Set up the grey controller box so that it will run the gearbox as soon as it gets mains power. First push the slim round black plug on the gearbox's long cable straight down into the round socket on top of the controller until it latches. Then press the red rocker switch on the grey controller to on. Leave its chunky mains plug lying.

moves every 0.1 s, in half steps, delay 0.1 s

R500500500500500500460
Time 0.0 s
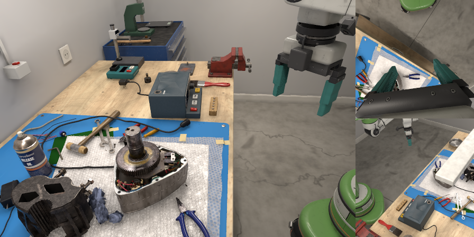C535 R561574362500600500557500418094e605527294

R493502510500506500460
R481506523499516501460
R464512541497530503500
R451518556497544506460
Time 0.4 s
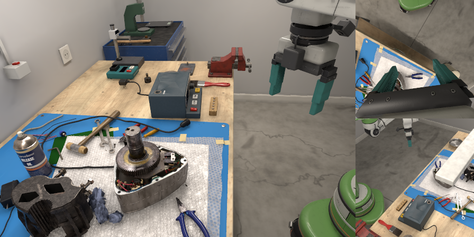C535 R558575366499600499550500414087e602527295

R445522567495556507500
R440522571497564508500e425510555
R440520571497568508500
R442520567498568510500
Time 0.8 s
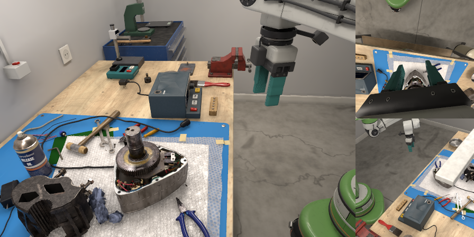C535 R546580379494600498511499401051e586530305

R445520564500568511500
R448518561500568511500
R451518562501568510500e463520539
R451518562502570509500e467522535
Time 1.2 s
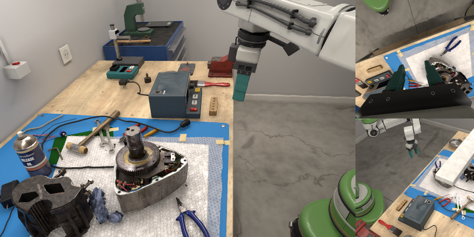C535 R534584393487599502461497408051e575535315

R452520560504570510500e470530533
R454522559504570510500e470534536
R455524558505568509500e475536531
R455526560507568507500e474542534
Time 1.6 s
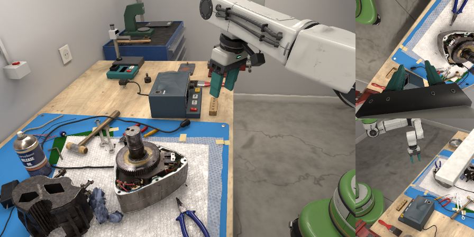C535 R524588406485598512421495438051e568541323

R456528559508570506500e474542540
R459532559508570506500e476544541
R459536556510568505500e477546546
R459538559510568505500e475542556
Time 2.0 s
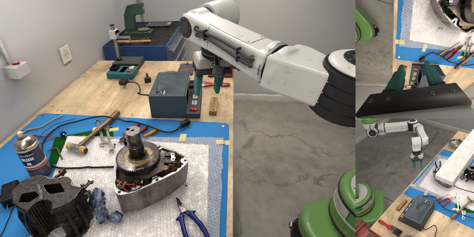C535 R515595418490597524402494484051e562549332

R459544559510570502500
R459550559510570502500
R459558559511570500500
R459568559510568499500
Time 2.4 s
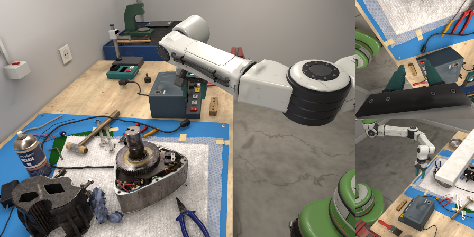C535 R506605431505594533406493533051e557559346

R461576555507560499500
R464580549506546500500
R471572540503528500500
R479558527
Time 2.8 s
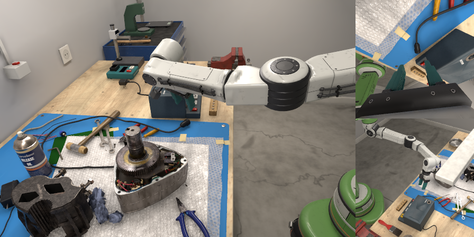C535 R499621442519592533426492566051e554566371

R487536515
hold
R499502501
hold
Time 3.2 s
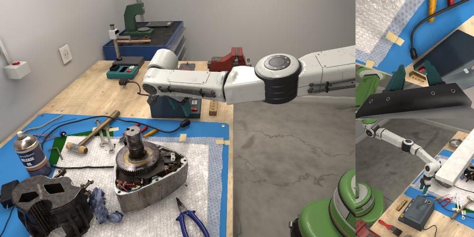C535 R496627445520592533427492568051e555569382

R500500500500500500493
R499508501499500501500
R498524504498500504500
R498544507495500507500
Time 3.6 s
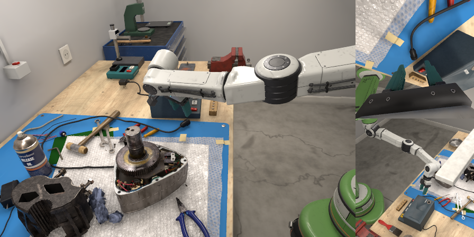C535 R496629445519593532427491568051e555569382

R498558507493498507500
R498560507494498505500
R500554503
R500540503
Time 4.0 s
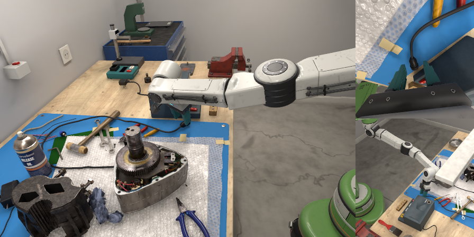C535 R496641446515595529427491568044e556573385

R500528500
R501518501
hold
hold
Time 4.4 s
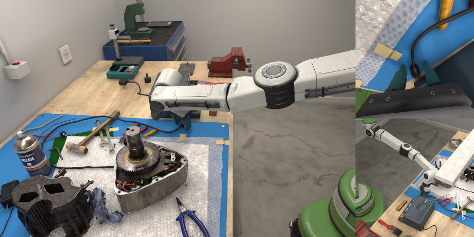C535 R496646447515595529427491568044e557577388

R499498499499500501460
R499498499499500501460
R500498500500500500460
hold
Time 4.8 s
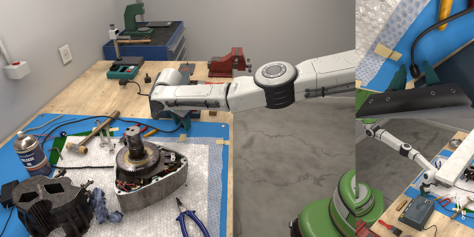C535 R496646446514595528427491568044e557576388

R501500501500500500460
R500500500500500500467
hold
hold
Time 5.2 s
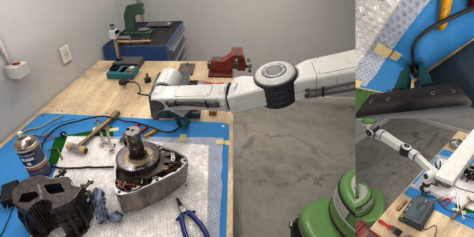C535 R496646447515595529427491568024e557576388

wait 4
R499480501
R496456504499502501500
R493430507488508511500e486450491
R490418509478516520500
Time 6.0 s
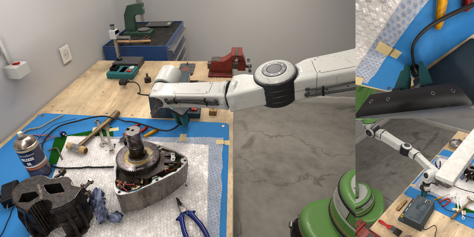C535 R495642447514595528427491568024e556574388

R488412511470522530500
R490416512466524537500
R488420514464526541500
R485426516467526541500
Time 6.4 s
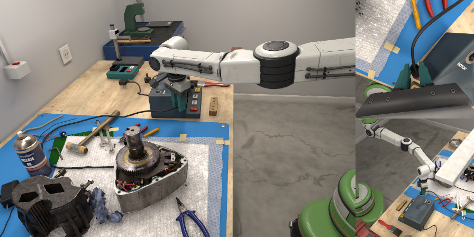C535 R493625449497600508439492579024e554560387

R482430519470524544500e501432516
R479434522471524545500e505436517
R476442527473526547500e508444523
R472450531475526547500e509454527
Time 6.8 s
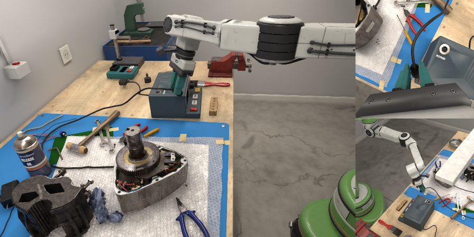C535 R489610453465593489457495590024e554546390

R466460537480524549500
R462470538482524552500
R457480542484524553500
R453490543486524553500
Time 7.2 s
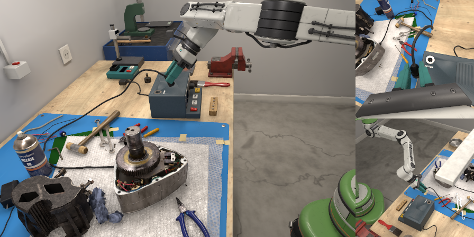C535 R482602460433572485476498597024e556539396

R450508543491522549500
R453524540494520544500
R468536530497512527500e510540540
R484540515500504511500
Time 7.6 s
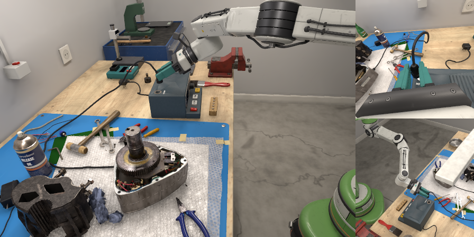C535 R472602469410543493492500600024e558544405

R493526504
hold
hold
hold
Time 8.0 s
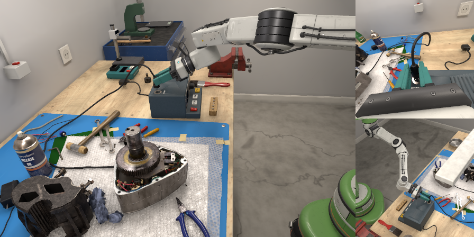C535 R469608471408539494494500600024e559548409

hold
R501504499
R501508499499502499500
R504510499
R504510499500500497500
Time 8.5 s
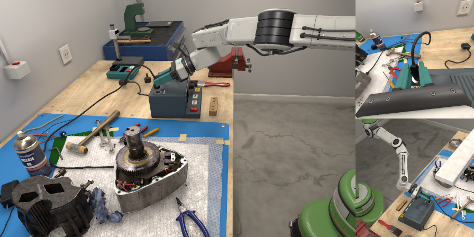C535 R470609471408539495494500600024e559549408

R501512499
R500512500
R500510500
R500510500
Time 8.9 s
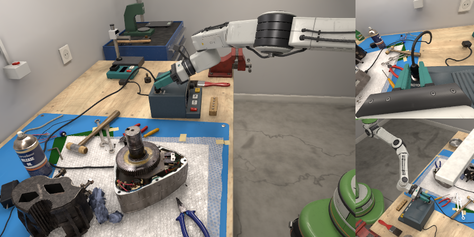C535 R470612471409541494494500600024e559550408

R500510500
R501512501
R500510500
R501514499
